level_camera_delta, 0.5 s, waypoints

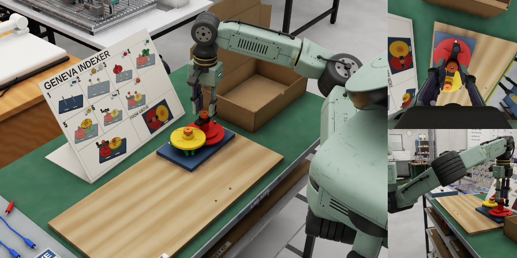R 31 796 1190, 0 100 0, 88 0 -47, 30. Base. Camera 926, 0 59 81, 100 0 0

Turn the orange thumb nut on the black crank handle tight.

R521442468500500500540
